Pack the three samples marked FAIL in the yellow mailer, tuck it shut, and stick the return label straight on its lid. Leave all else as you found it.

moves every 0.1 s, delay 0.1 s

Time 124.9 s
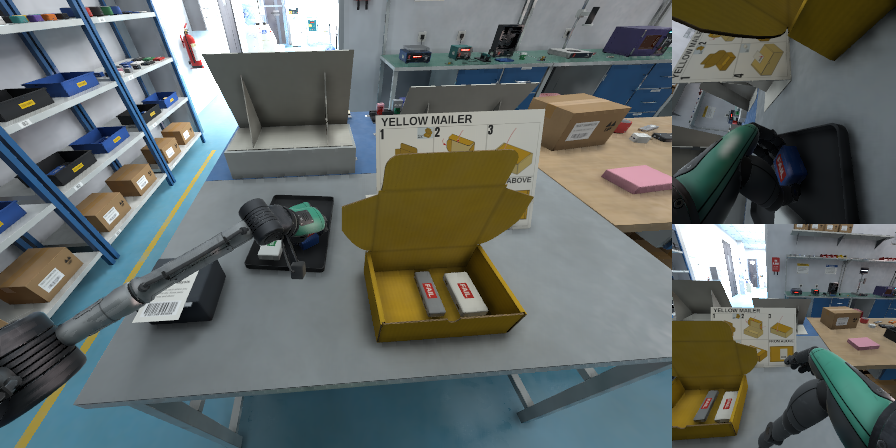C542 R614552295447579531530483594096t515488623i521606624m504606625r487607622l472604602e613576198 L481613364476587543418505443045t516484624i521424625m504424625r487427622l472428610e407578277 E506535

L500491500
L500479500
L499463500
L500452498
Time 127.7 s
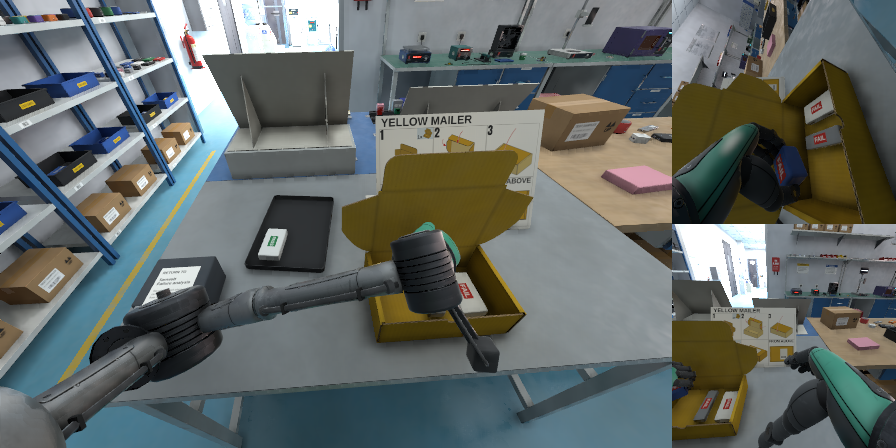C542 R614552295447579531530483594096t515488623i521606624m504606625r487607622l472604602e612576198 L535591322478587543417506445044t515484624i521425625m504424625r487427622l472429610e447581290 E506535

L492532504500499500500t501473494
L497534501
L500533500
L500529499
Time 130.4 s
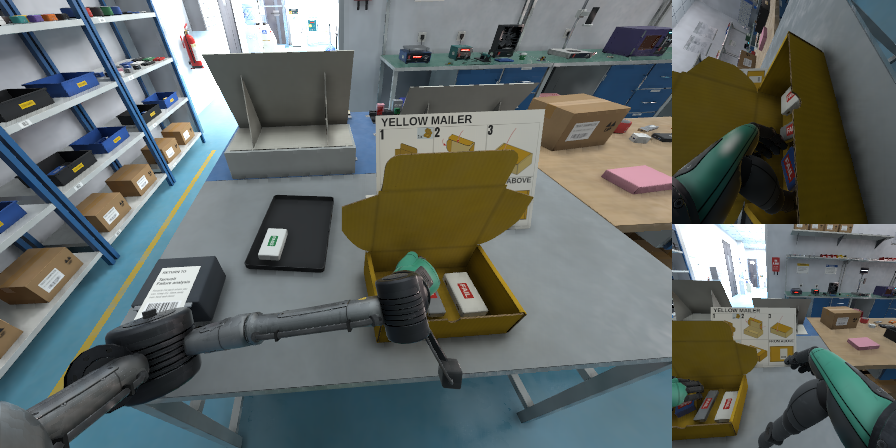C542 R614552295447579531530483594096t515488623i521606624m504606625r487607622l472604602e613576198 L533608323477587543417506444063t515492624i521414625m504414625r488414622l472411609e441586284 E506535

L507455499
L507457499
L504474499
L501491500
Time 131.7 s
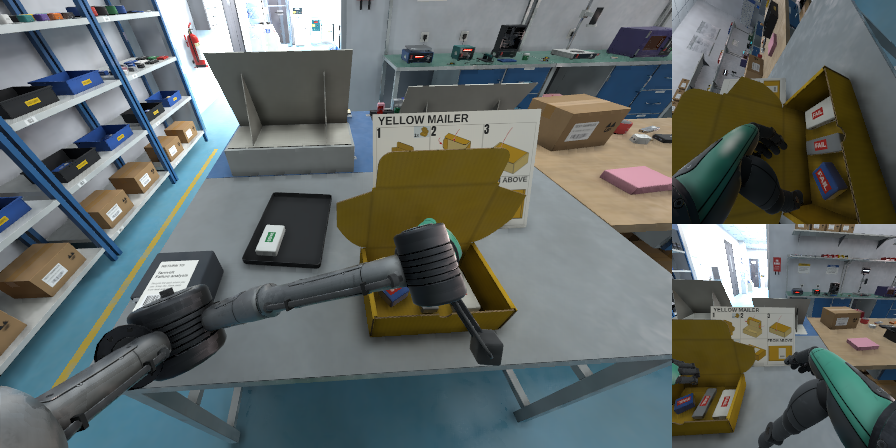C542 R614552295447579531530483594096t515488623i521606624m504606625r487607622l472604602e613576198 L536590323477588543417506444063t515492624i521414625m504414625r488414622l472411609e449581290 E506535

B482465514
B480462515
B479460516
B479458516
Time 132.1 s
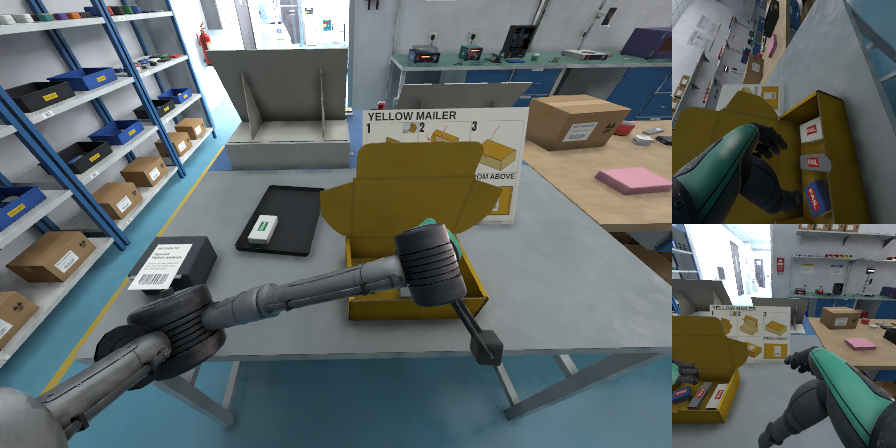C542 R614552295447579531530483594096t515488623i521606624m504606625r487607622l472604602e613576198 L536590323477588543417506444063t515492624i521414625m504414625r488414622l472411609e449581290 E506535

B479458517
B479459516
B480461515
B482464514
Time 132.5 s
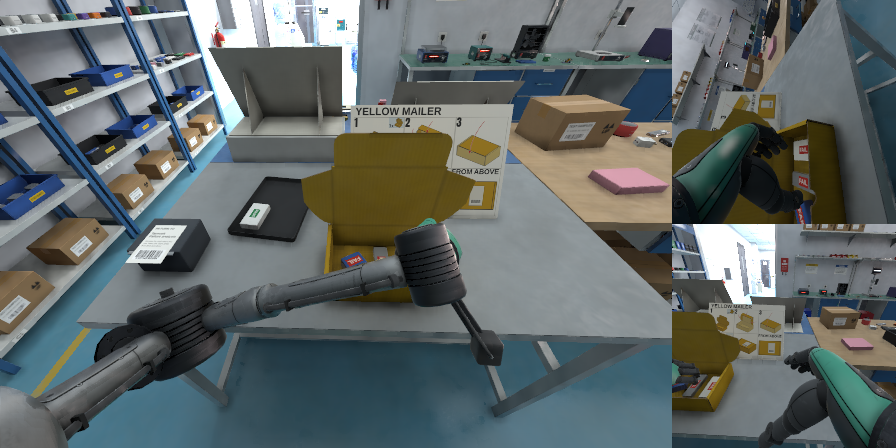C542 R614552295447579531530483594096t515488623i521606624m504606625r487607622l472604602e612576198 L536590323477587543417505444063t515492624i521414625m504414625r488414622l472411609e448581290 E506535

B484468513
B486472511
B488477509
B491483507
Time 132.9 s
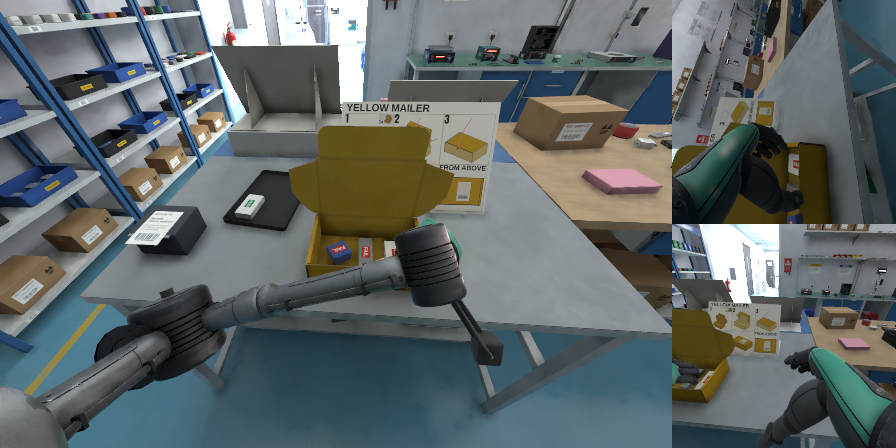C542 R614552295447579531530483594096t515488623i521606624m504606625r487607622l472604602e612576198 L536590323477587543417505444063t515492624i521414625m504414625r488414622l472411609e448581290 E506535

B494490505
B498496502
hold
hold
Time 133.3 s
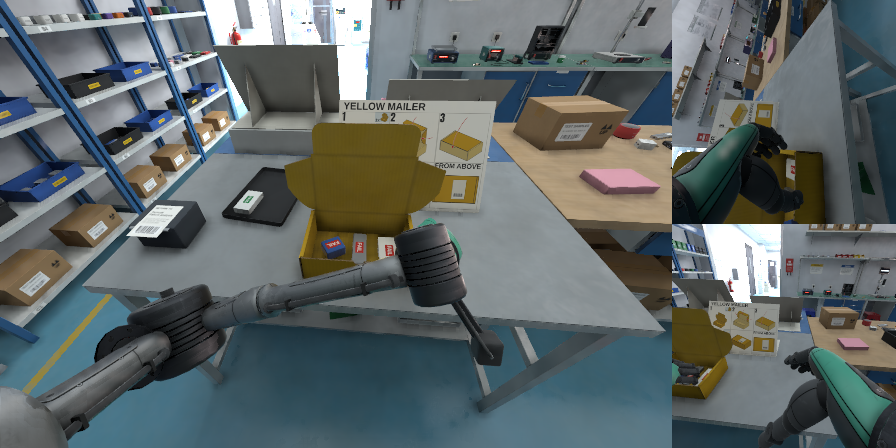C542 R614552295447579531530483594096t515488623i521606624m504606625r487607622l472604602e612576199 L536590323477587543417505444063t515492624i521414625m504414625r488414622l472411609e448581290 E506535

hold
hold
R487505505505501502500t500502501i500498501m500497500r500497500l500498501 L488490507496497494500t500497500i500503500m500503500r500503500l500501500
R474510512510502504500t500508501i500492501m500492500r500492500l500494503 L475481517492495488500t500492500i500509500m500508500r500508500l500506500
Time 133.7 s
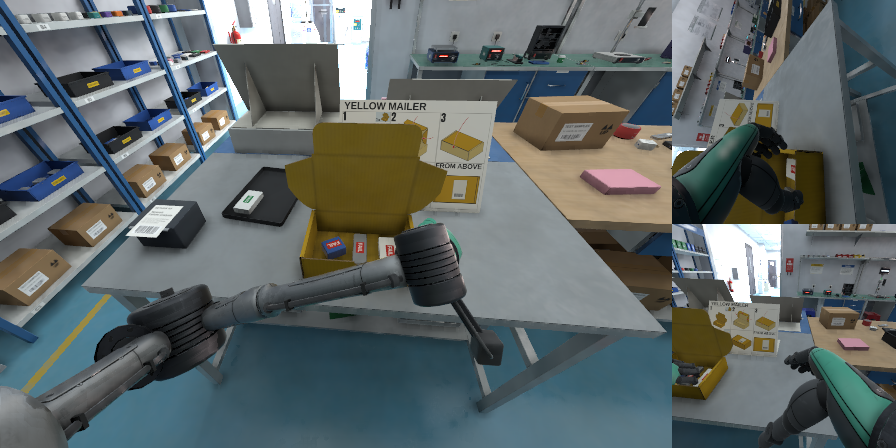C542 R614552295447579531530483594096t515488623i521606624m504606625r487607622l472604602e613576198 L536590323477587543417506444063t515492624i521414625m504414625r488414622l472411609e448581290 E506535

R467511515511503504500t500511501i500489501m500488500r500488500l500492504 L469478521491494485500t500488500i500512500m500512500r500512500l500510500
R467510516511503504500t500512500i500487500m500488500r500488500 L470479520491494485500t500489500i500512500m500512500r500512500l500510499
R468510516511503505500t500512500i500489500m500488500r500488500l500495502 L473479518490494485500t500492500i500505500m500505500r500505500l500509499
R470509516510503507500t500513500i500488500m500488500r500488500l501493503 L474480518490494485500t500497500i500503500m500504500r500503500l500504500
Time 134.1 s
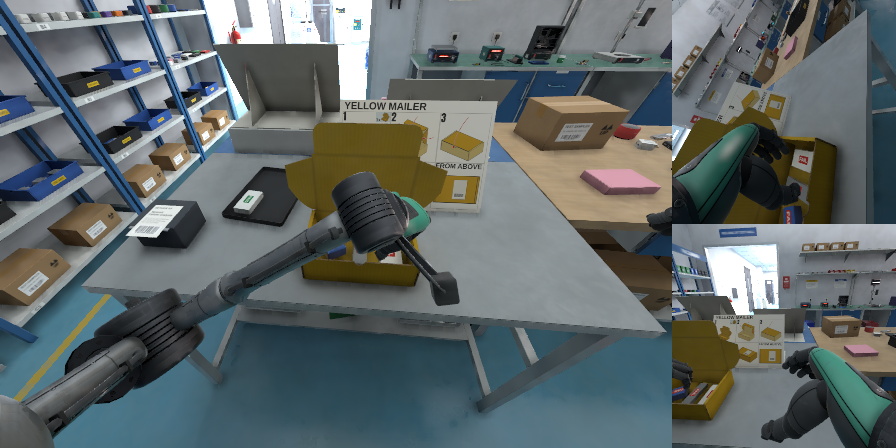C542 R602556302444570544535471589079t515499624i521593625m504594625r488594622l472597606e604585196 L525582330493595530424514436040t515481625i521426625m504426625r488426622l472422609e439582288 E506535

R470507518509503507500t500514500i500488500m500488500r500488500l501488503 L474480518491493485500t500501500i500499500m500501500l500503500
R470504520508503507500t500512500i500489500m500488500r500488500l500485502 L473481518491493485500t500495499i500504500m500503500
R471501521507503508500t500510500i500488500m500488500r500488500l500487500 L473481518490494485500t500498500i500501500m500501500
R474499523506502509500t500508500i500495500m500495500r500495500l500490499 L473482518490494486500t500494499i500503499m500502499
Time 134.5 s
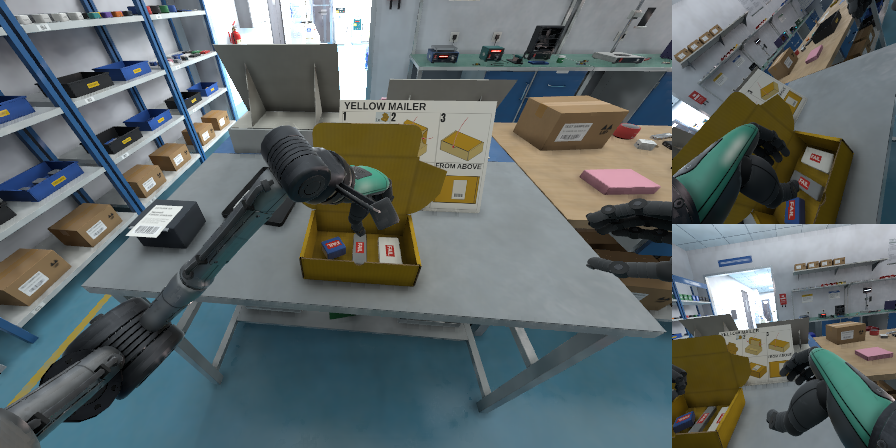C542 R588559310440558555542464583048t515515624i521578625m504579625r488579622l473583610e595591196 L515573337513598516435521427034t515478624i521429625m504430625r488428622l472427609e432584285 E506535

R476496525504501510500t500502500i500496500m500495500r500496500l500496500 L474482517491494486500t500501500i500499500m500499500
R477494526502500510500t500502500i500498500r500498500l500497500 L474482517491494486500
R480490527500499510500t500502500i500496500m500498500 L474482518490494485500
R483488529498498510500t501511498i500493499m500497499 L474483518490493485500
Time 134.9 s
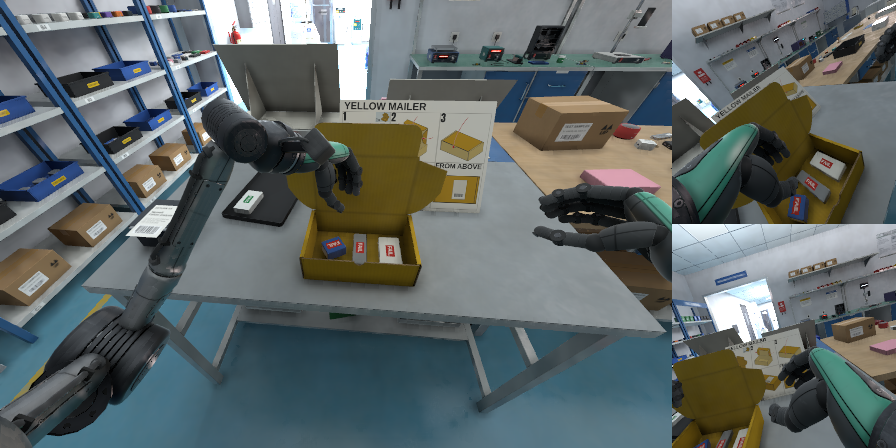C542 R577558321433545559548465580035t515521624i521571626m504571625r488572622l473574609e594595204 L504565344533594505446523419031t515476624i521430625m504430625r488429622l472427609e428584283 E506535

R485486531496496510500t500502500i500499500m500499500 L474483517491493485500
R487486531494494509500t500498500i500502500m500501500 L474482517491494485500
R488486531494493507500m500501500 L474482517490494486500
R489487532493492506500i500502500 L474482517490494486500
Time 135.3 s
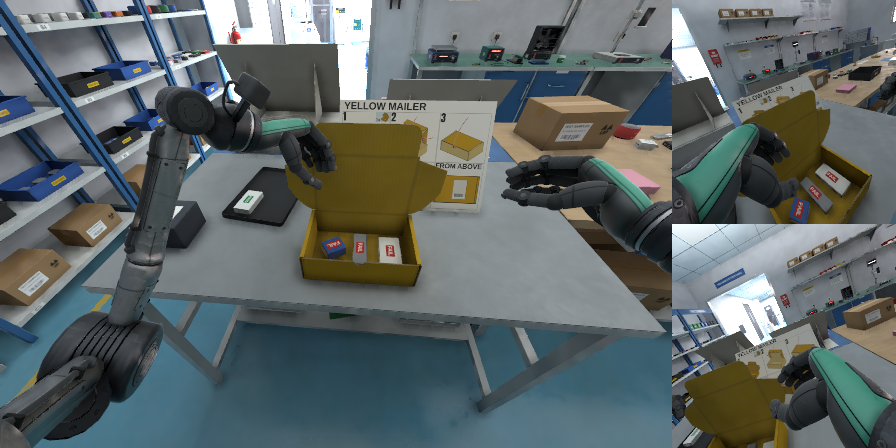C542 R569552334424538553547476585028t515526624i521568625m504570625r488571622l473573609e600594221 L493557351554584496460521411032t515477624i521430625m504430625r488429622l472427609e427584283 E506535

R488488532493491505500 L474483518491494485500
R488489532494490504500 L474483519491493485500
R487490531494490503500 L477484519491493485500
R486491531494489502500 L480485520491494485500
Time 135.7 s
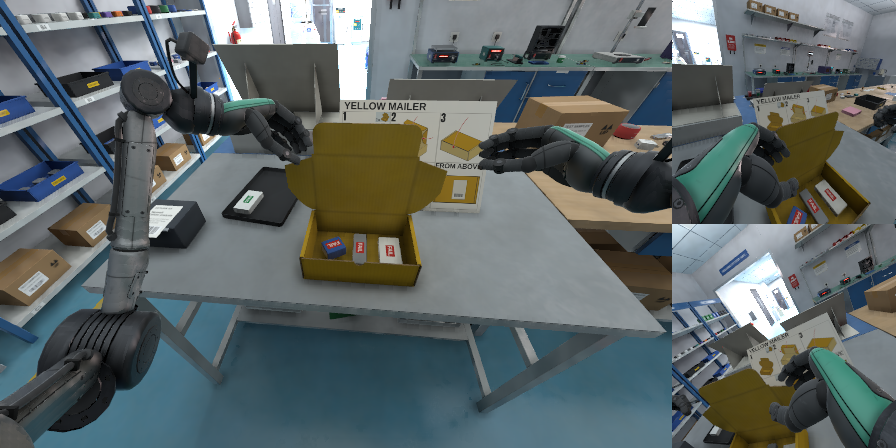C542 R563547347415536538536488592032t515523624i521570625m504570625r488571622l473573609e604587240 L483549358571569491473516405032t515477624i521430625m504430625r488429622l472427609e427582284 E506535

R486492532494489501500 L486488522490494486500
R485494532495489500500 L493491524490494486500
R484495532496488499500 L503496527491493485500
R484495530496489499500 L511500527492494486500
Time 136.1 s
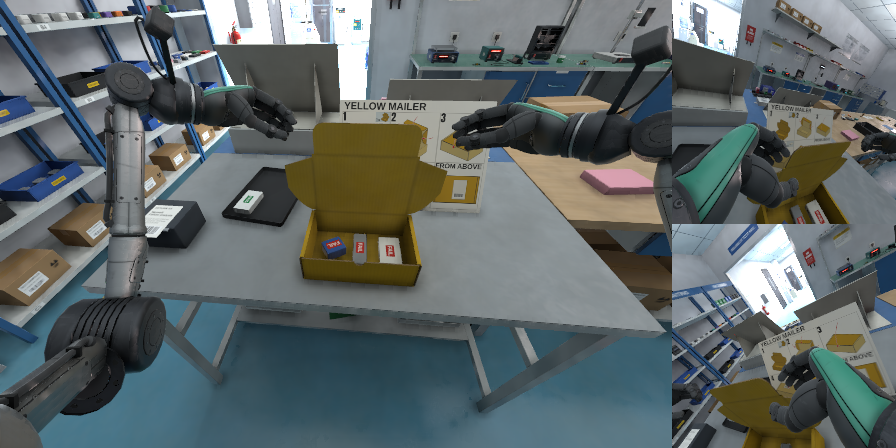C542 R556543360409536520520497598032t515523624i521570625m504570625r488571622l473573609e602579259 L477544368586551489484506402032t515477624i521430625m504430625r488429622l472427609e429580288 E506535

R490496518498493500500 L509501518495496491500
L504500506498498497500
R500499499
hold
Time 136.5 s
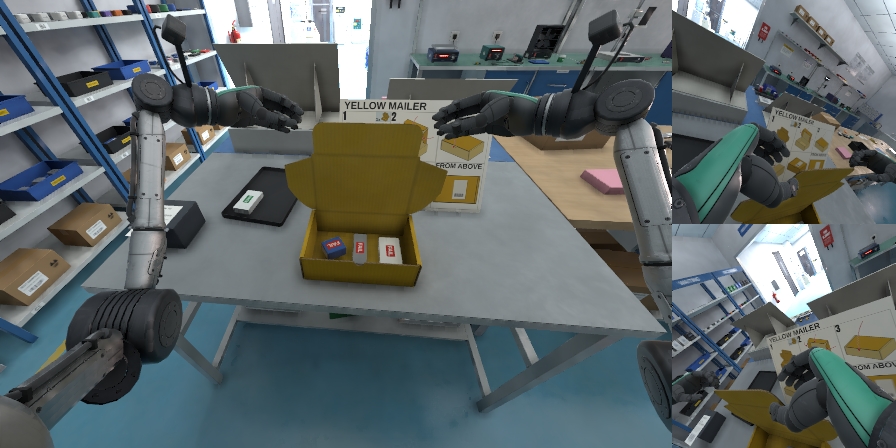C542 R552542368407537508509500600032t515523624i521570625m504570625r488571622l473573609e598574269 L480543376592537491490500400032t515477624i521430625m504429625r488429622l472427609e433579289 E506535

hold
hold
L500501501
hold
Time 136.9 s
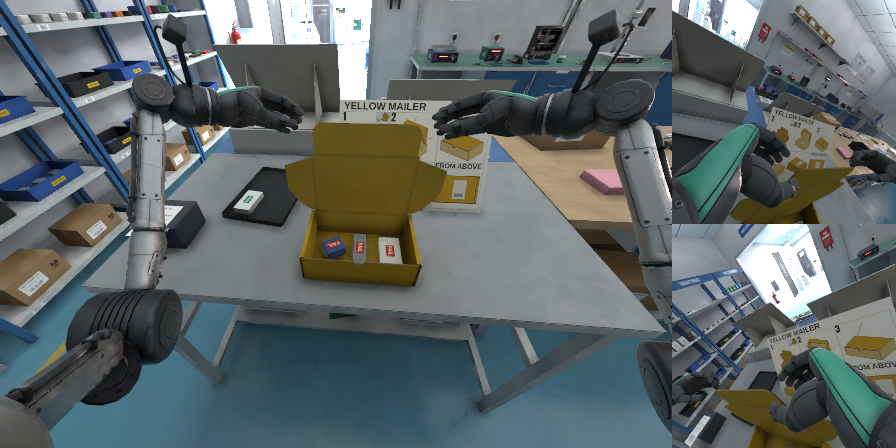C542 R552542368408537509509500600032t515523624i521570625m504570625r488571622l473573609e598574269 L480543376592538491490500400032t515477624i521430625m504429625r488429622l472427609e433579289 E506535

hold
hold
hold
R493503501 L508504499
R485506501 L516507497
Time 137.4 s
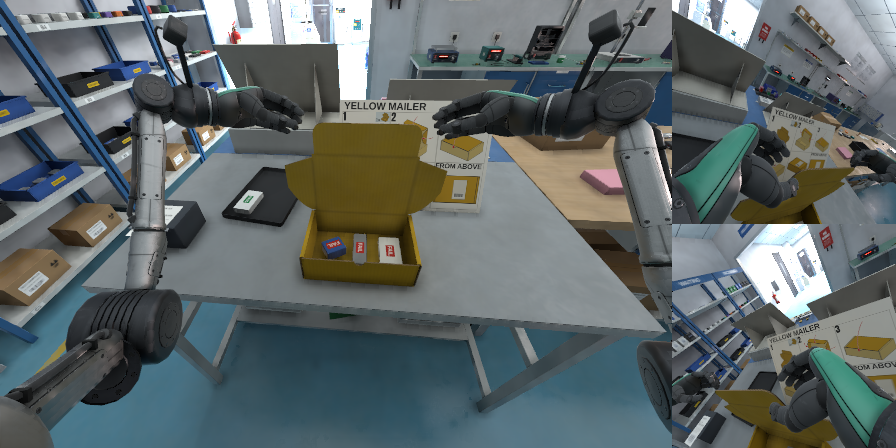C542 R552542368408537509510500600032t515523624i521570625m504570625r488571622l473573609e598574269 L480543376592538491490500400032t515477624i521430625m504429625r488429622l472427609e433579289 E506535

R481508501 L519509497501500500500
R482508502501500500500 L519508497
R482508502 L520508497e503506495
R481507501 L520508497e497505495
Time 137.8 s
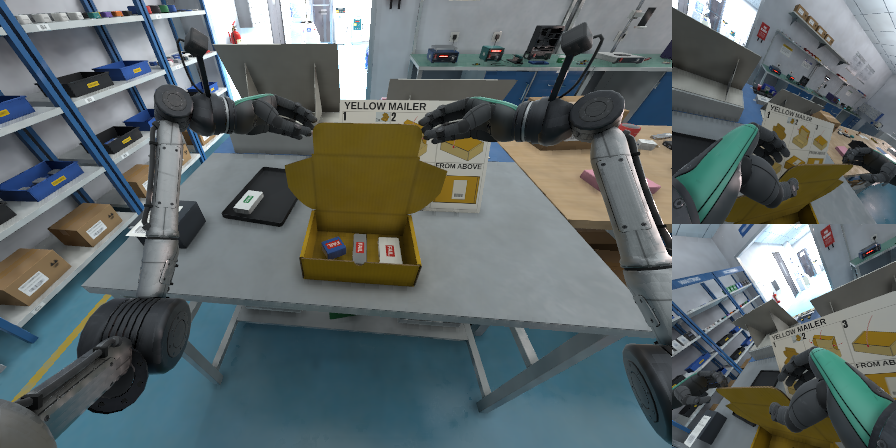C542 R545545369408537509509499600032t515523624i521570625m504570625r488571622l473573609e595576269 L488547375592538491490501400032t515477624i521430625m504429625r488429622l472427609e437582288 E506535

R482507501501500499500 L518508497501500500500e498505495
R483507501 L517508497
R489504501 L511505498
hold
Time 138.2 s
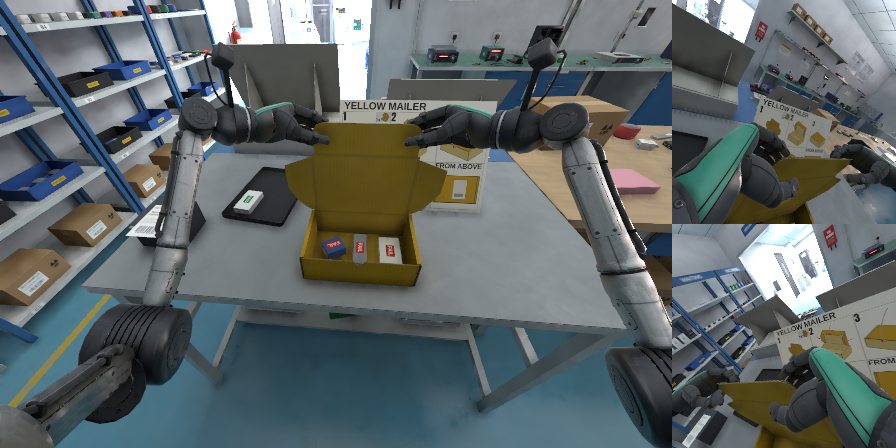C542 R537549369408538509509498600032t515523624i521570625m504570625r488571622l473573609e592578270 L496551374592538492490502400032t515477624i521430625m504429625r488429622l472427609e437584286 E506535

hold
L500499500
Rt500502500i500497500m500498500r500497500l500497500 Lt500498500i500502500m500503500r500504500l500503500
Rt500504500i500495500m500496500r500495500l500495500 Lt500496500i500505500m500505500r500506500l500505500
Ri500495500m500496500r500495500l500495500 Lm500505500r500506500l500505500
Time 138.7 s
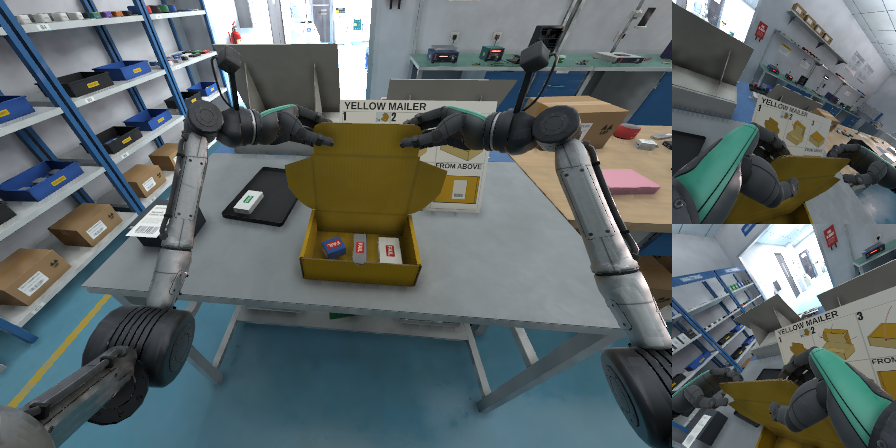C542 R536549369408538509509498600030t515524624i521569625m504569625r488569622l473571609e592578270 L497551374592538492490502400030t515476624i521431625m504431625r488431622l472429609e437584286 E506535

Rt500504500i500495500m500496500r500495500l500495500 Lt500497500i500505500m500505500r500506500l500505500
Rt500503500i500495500m500496500r500495500l500495500 Lt500497500i500505500m500505500r500506500l500505500
Rt500503500i500495500m500496500r500495500l500495500 Lt500497500i500505500m500505500r500506500l500505500
Rt500503500i500495500m500496500r500495500l500495500 Lt499497500i500505500m500505500r500506500l500505500
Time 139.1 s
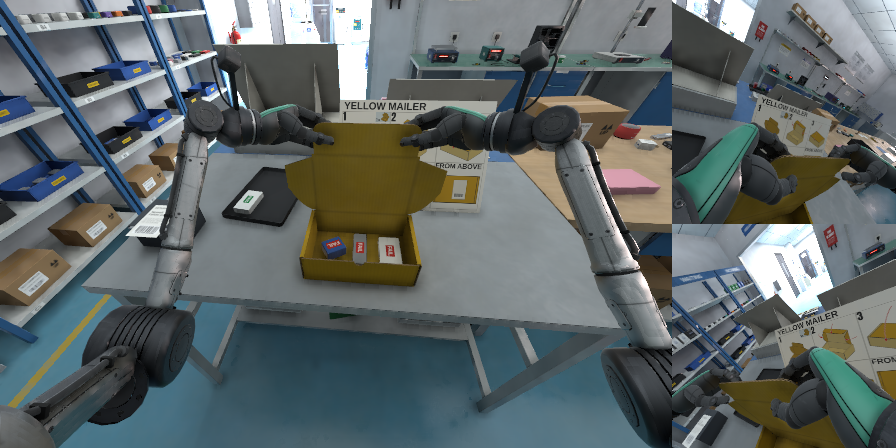C542 R536549369408538509509498600019t515528624i521562625m504564625r488563622l472565609e592578270 L497551374592538492490502400019t516472624i521437625m504438625r488439622l472436609e437584286 E506535

Rt500504500i500495500m500496500r500495500l500495500 Lt499496500i500505500m500505500r500506500l500505500
Ri500494500m500496500r500495500l500495500 Lt500496500i500505500m500505500r500506499l500505500
Rt499504500i500494500m500496500r500495500l500495500 Lt500496500i500505500m500505500r500506499l501505500
Rt499504500i500494499m500496500r500494500l500495500 Lt500496500i500505500m500505500l501505500
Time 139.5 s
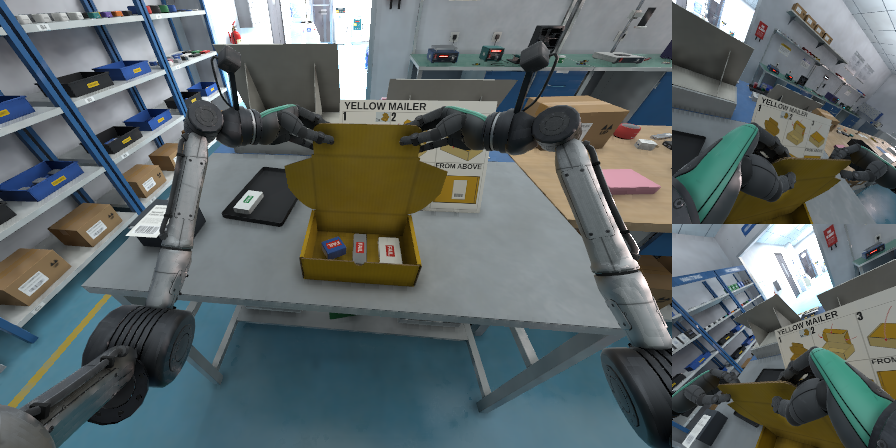C542 R536549369408538509509498600010t516532624i521556626m504559625r488556622l472558609e592578270 L497551374592538492490502400009t515467624i521443626m504444626r488446622l472442609e437584286 E506535

Rt500504500m500496500l500495500 Lt500496500i500506500m500505500r500502500l500504500
Rt500504500i500499499m500495500 Lt500498500i500504500l500503500
Rt500504500m500495500r500499499 Lt501488496i499506497m500502498r500503500l500505500
Rt500501500m500501500r500499499l500498500 Lt503476490i499511494m501505496
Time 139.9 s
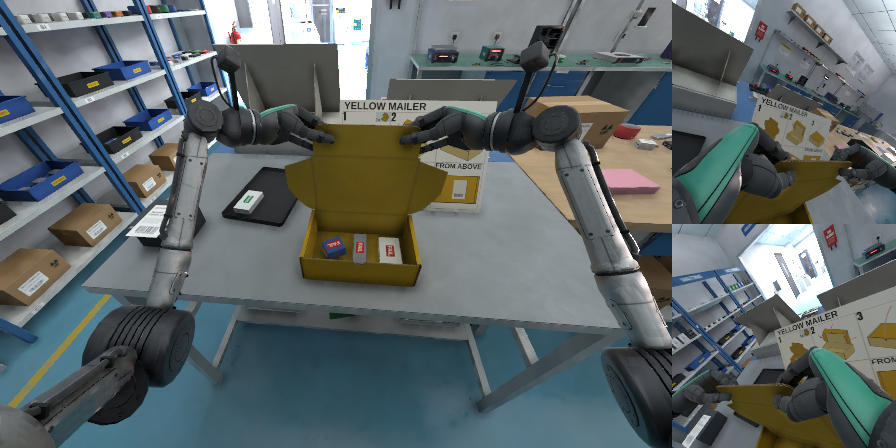C542 R536549370408538509509498600001t515536624i521553625m504553625r487552622l472553609e592578270 L497551374592538492490502400001t515465625i521449626m504449626r487449621l472447609e437584286 E506535

Rt501513495i499493497m500499498r500497499l500498500 Lt504467483i499516491m501508495r501505498
Rt503525489i499486494m500495496r501496498 Lt504469485r501506497
Rt504531484i498481491m501492496r501495498 Li499517492m500509496l501502499
Ri498480491r501495498l501499500 Li501518491r501505498
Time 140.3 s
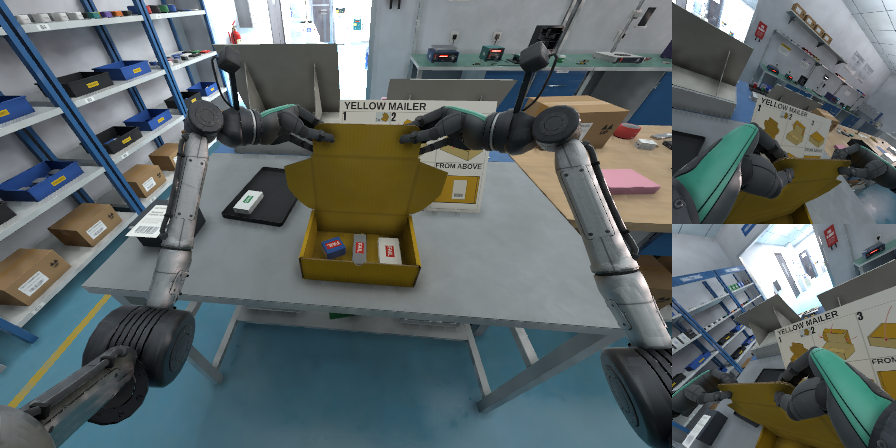C542 R536549369408538509509498600000t515540623i522553625m504553624r488552621l472551609e592578270 L497551374592538492490502401000t515461623i518449625m504449624r487450621l472450609e437584286 E506535

Rl501498500
Rm500493497l500499500
Ll499500500
Ri498480490l501498499
hold
Lm502507496l501501500
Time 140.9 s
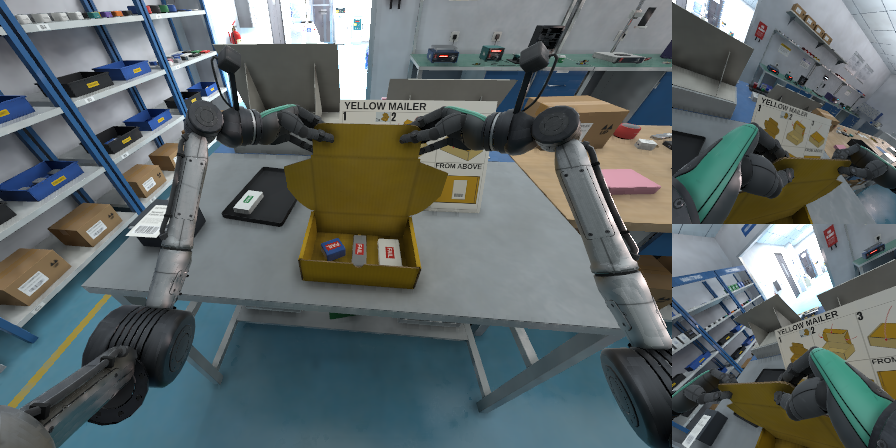C542 R536549369408538509509498600000t516540623i521552625m505552624r488551621l472550609e592578270 L497551374592538492490502401000t515462623i520449625m503450625r488451621l472451609e437584286 E506535

hold
R501498499 L499499499
hold
hold
